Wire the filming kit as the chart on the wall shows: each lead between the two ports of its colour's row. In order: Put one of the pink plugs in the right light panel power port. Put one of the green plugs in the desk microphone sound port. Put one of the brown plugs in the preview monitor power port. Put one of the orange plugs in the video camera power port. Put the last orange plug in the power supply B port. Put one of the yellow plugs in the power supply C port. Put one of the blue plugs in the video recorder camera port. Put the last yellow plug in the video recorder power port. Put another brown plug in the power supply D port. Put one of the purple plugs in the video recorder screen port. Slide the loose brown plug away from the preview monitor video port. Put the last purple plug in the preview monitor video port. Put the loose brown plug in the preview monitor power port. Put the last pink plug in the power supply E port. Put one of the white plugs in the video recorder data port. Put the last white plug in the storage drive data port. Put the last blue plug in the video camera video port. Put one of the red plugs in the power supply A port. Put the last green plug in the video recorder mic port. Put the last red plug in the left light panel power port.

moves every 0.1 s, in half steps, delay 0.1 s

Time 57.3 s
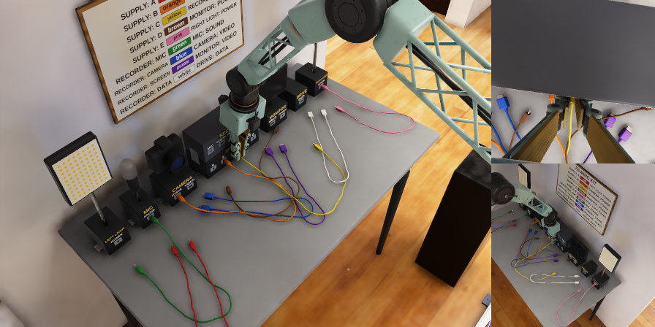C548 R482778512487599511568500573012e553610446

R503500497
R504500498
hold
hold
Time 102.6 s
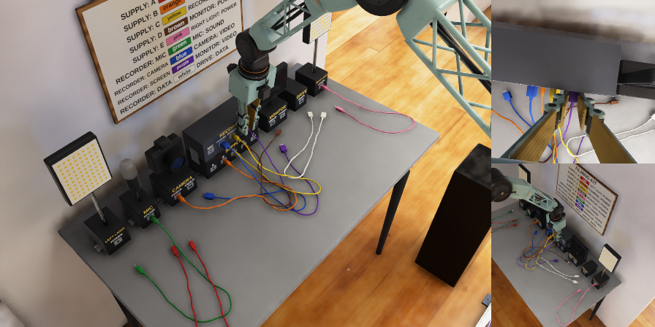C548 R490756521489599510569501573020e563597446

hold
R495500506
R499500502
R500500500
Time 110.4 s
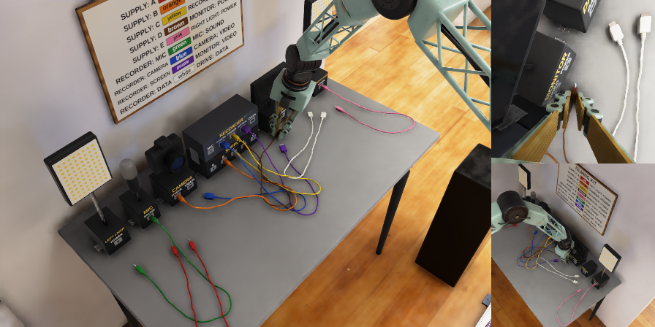C548 R517784543480597510587522457013e578613469

hold
hold
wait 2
R519498511500496500500
R537496524500490500500
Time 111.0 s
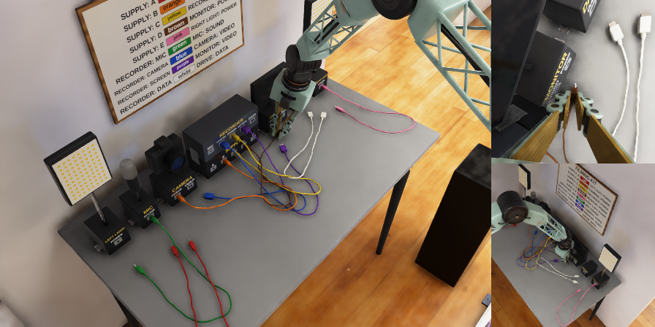C548 R517784543480597510588522457012e578613469

R546496529499488502500
R545498528499488502500
R537500521500486500500
R530500517501484498500
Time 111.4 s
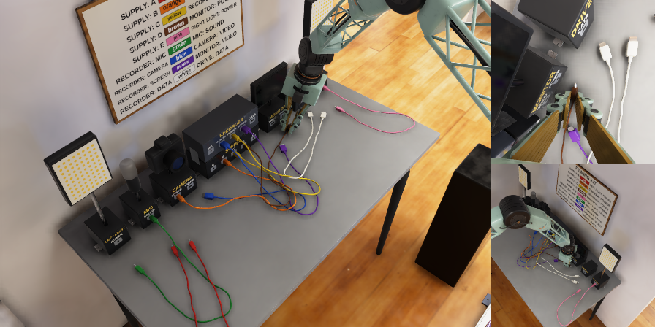C548 R527783549478597508591523466012e584613473

R524502515501484498500
R524502515500484500500
R524502515500486500500
R521502513500488500500
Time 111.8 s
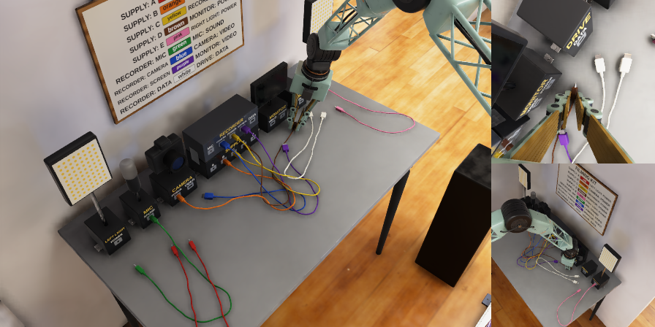C548 R533784552478597505595523478012e589615476

R512502505500492500500
R504500501
hold
hold
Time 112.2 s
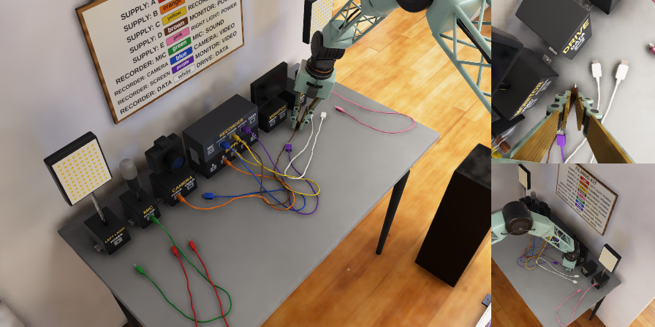C548 R535784553478597504596523482012e591615478

R500500500500500500511
hold
hold
hold
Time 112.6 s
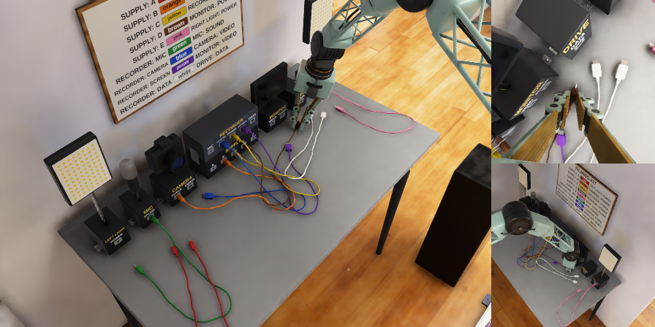C548 R535784553478597504596523482021e591615478

hold
hold
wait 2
R500480500
R498458493501500498513
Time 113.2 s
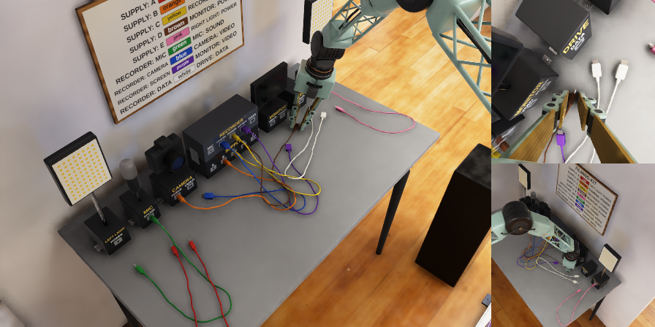C548 R535783553478597504596523482023e591614478

R491452471504494493500
R480464446507488485500
R473480424511486481500
R470490412514484478500
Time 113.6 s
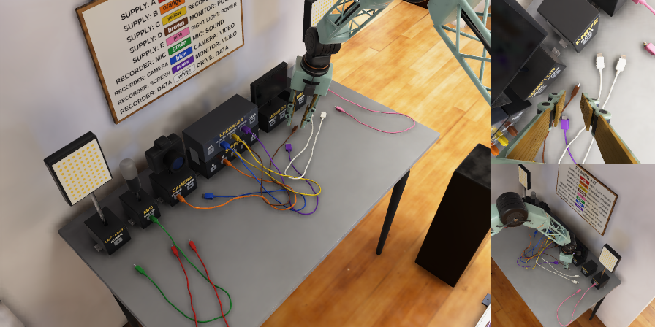C548 R532775545483598507598518489036e588606472

R470498412514482478500
R471500420511484478500
R478498437507488482500
R484500457505492488500
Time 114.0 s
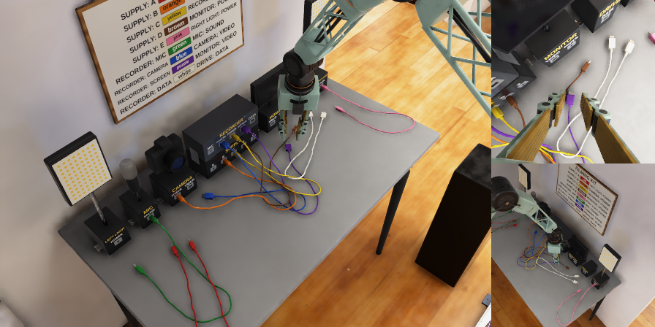C548 R526774527495599516600505502036e576597458

R493500478501496493500
hold
hold
hold
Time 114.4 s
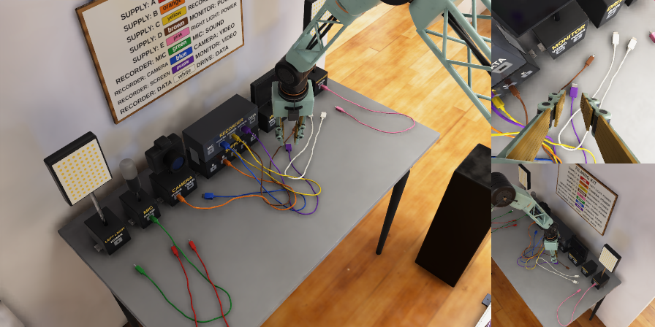C548 R524774523499598518600500504036e571596453

R502522501
R502542501
R500550503500502500500
R502540501
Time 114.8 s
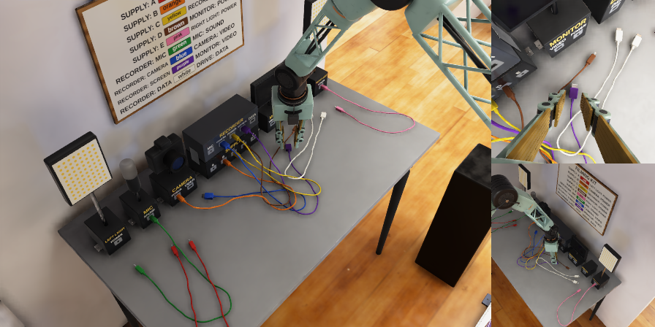C548 R525780524499599517600500504036e570600455

R502522501
hold
hold
R500500500500500500464
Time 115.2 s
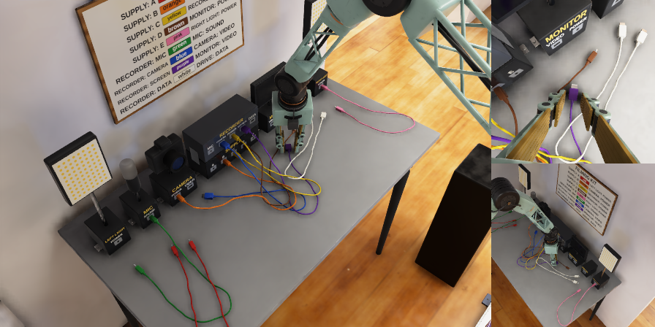C548 R525783524499598517600500504036e569604457

R500502500
hold
hold
hold
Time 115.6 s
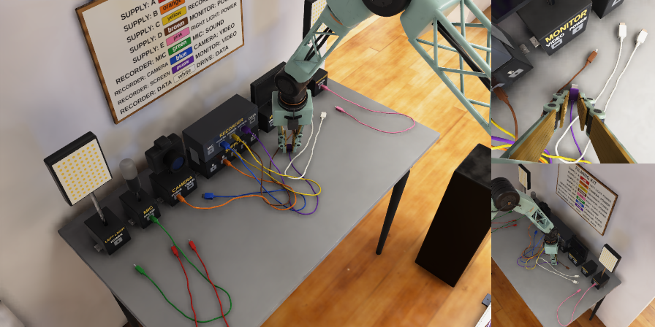C548 R525784524499599517600500504020e569604457

hold
hold
hold
R499480507
R498462514500498500500
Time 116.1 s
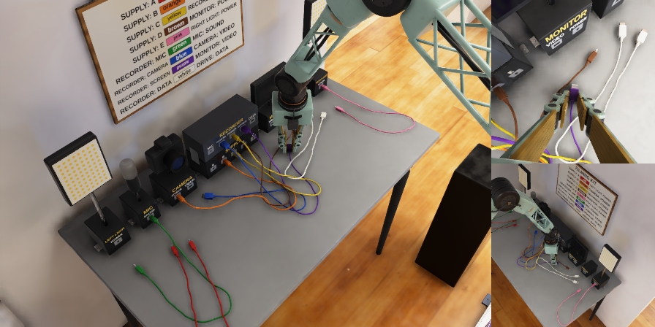C548 R525783524499599517600500504020e569604457

R497466516500486500500
R496486517500472500500
R496496520500466500500
R496496523500466500500
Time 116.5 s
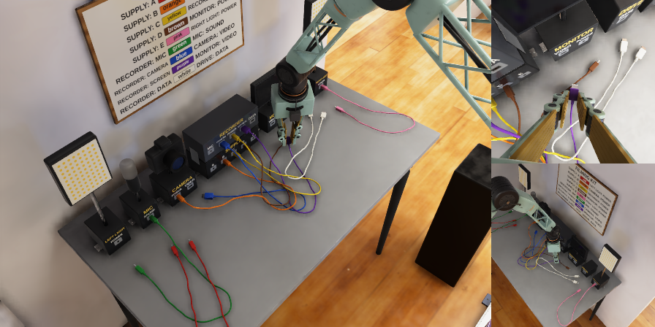C548 R524778527497599517598500518020e571601457

R496496526500466503500
R497498529500466503500
R497498529500464503500
R496500526500464500500
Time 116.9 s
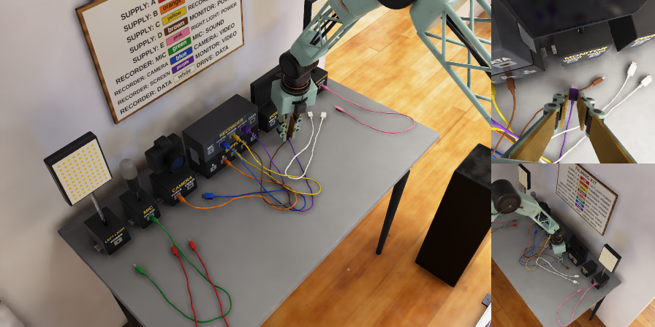C548 R523777533492599515590500544020e574602460

R496500526500466500500
R495500522502468501500
R493500520500468503500
R494498519500472503500
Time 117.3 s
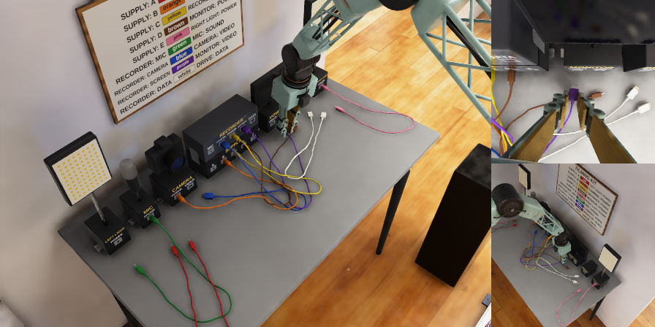C548 R522777539488599512573500568020e577606464

R489498525502484501500
R484500528
R487500518
hold
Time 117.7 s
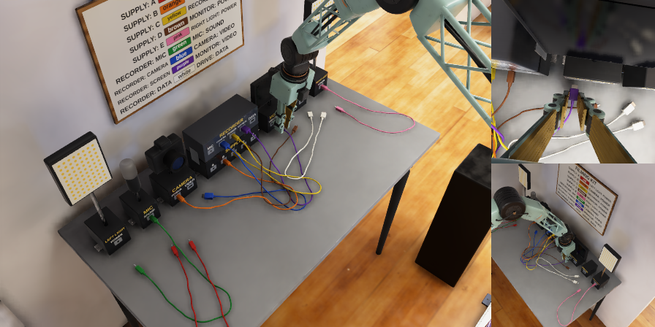C548 R519777544488599511568500573020e577609466

hold
R500500500
hold
R496502505
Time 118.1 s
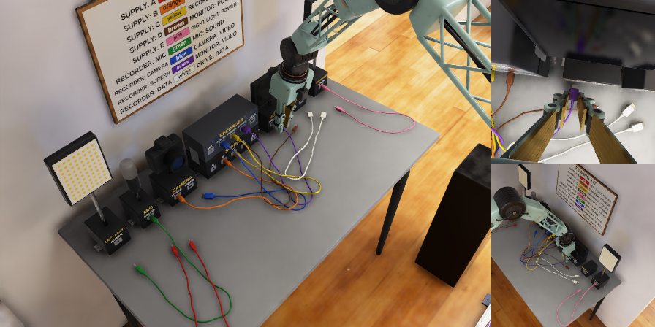C548 R519777544487598512568500573020e577609466

R492502509
R490502512
R488500511500500500500
R492498506
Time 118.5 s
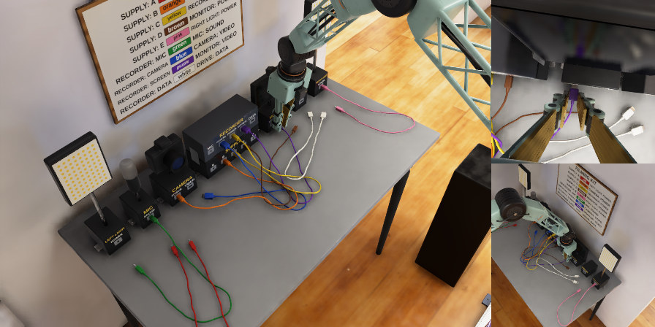C548 R518777546488599511568500573020e576611467

hold
hold
R492502509
R487502512
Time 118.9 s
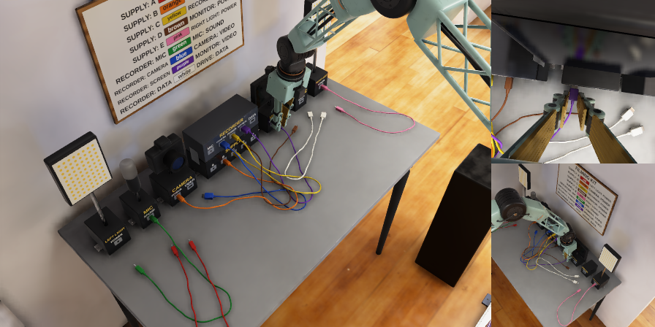C548 R517777546487599512568500573020e576611467

R486502514
R487502512
hold
hold
